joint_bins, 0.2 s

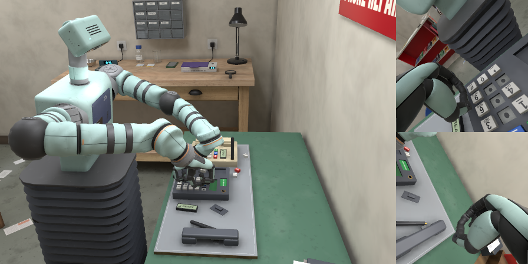R joints 105 99 -102 108 117 -49 15, 496 -360 215, 0 0 -100, 91 42 0, 0, tips 14 33 90, 16 42 91, 6 37 57. L joints 90 -3 -71 39 155 -122 -70, 407 -126 68, 0 0 -100, 99 12 0, 0, tips 14 -33 90, 17 -43 91, 6 -37 56. Torso joints 259. Base. Camera 577 -1141 756, -10 90 -43, 99 10 -3

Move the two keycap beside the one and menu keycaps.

128 128 128 128 128 128 128 0 128 128 128 128 128 128 128 128 128 124 146 130 151 124 141 142 23 128 135 129 127 119 129 128 128 132 128 128 128 128
